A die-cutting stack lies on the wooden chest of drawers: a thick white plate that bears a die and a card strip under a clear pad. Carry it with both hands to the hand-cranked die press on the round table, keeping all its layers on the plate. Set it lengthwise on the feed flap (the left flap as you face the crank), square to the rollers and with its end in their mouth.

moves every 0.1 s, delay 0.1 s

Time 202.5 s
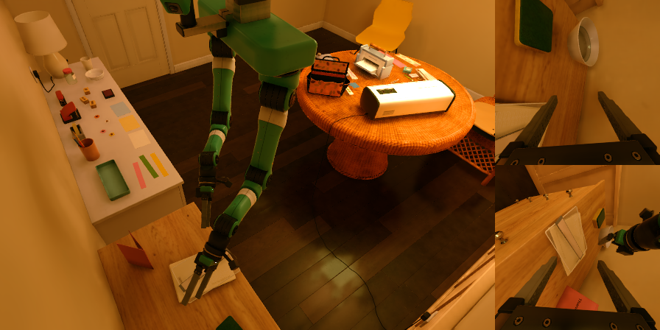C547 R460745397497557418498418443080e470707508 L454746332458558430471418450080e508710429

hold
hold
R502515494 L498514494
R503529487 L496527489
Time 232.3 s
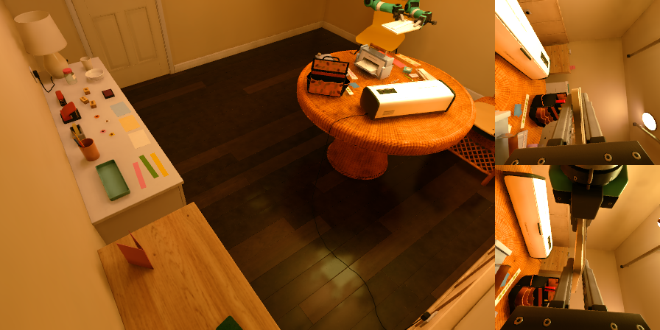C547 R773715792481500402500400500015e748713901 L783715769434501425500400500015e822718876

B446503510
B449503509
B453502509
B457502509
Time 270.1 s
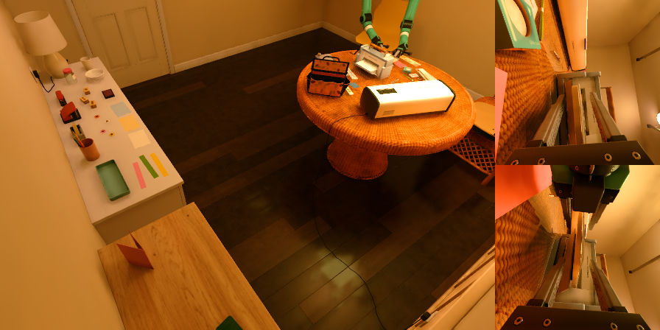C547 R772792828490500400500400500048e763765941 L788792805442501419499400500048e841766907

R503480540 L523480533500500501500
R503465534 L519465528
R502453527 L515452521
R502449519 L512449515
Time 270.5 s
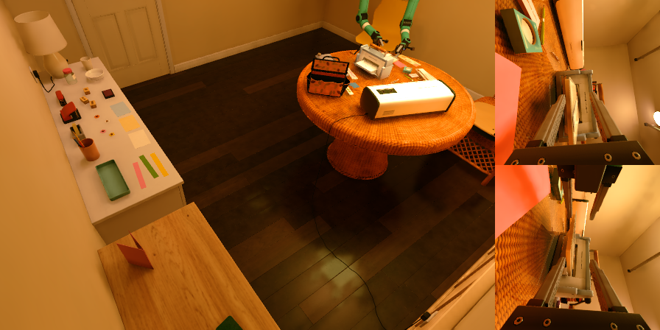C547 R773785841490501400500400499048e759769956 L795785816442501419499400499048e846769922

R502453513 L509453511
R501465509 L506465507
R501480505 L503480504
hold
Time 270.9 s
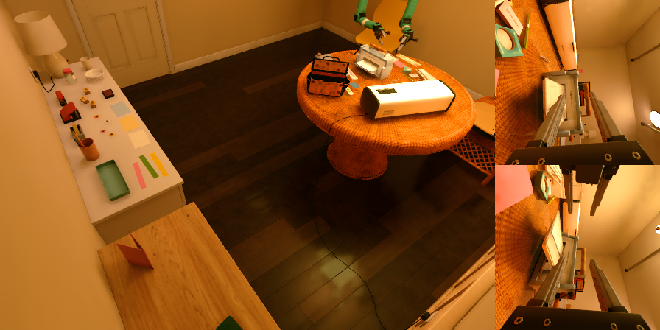C547 R774771846490501400500400499048e756769964 L798771820442501419499400499048e848769930

L500497500
hold
hold
hold
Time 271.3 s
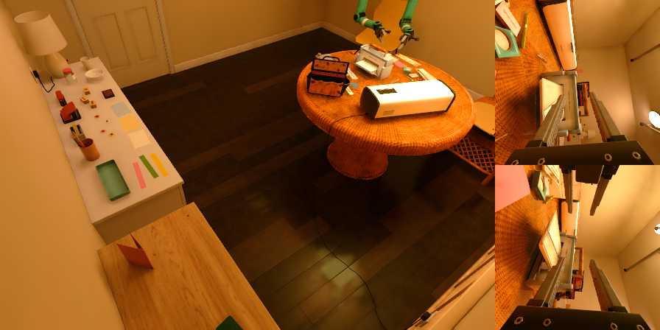C547 R774770846490500400500400500048e756769964 L798770820442501419500400499048e848769930

hold
hold
hold
hold
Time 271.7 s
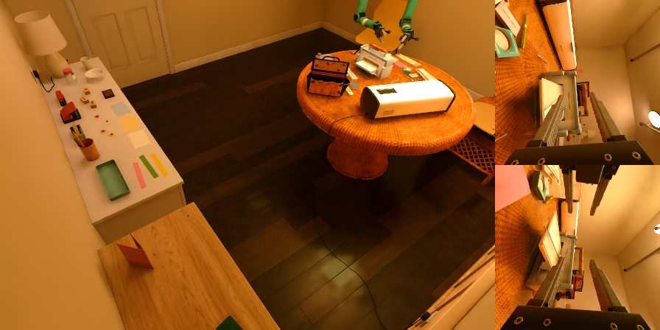C547 R774770846490500400500400500048e756769964 L798769820442501419500400500048e848769930

hold
hold
hold
hold
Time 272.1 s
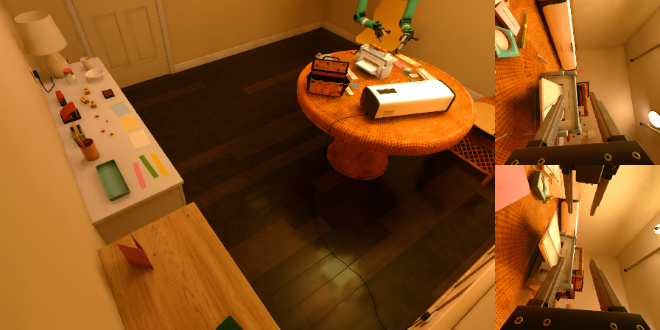C547 R774770846490500400500400500048e756769964 L798769820442501419500400500048e848769930

done
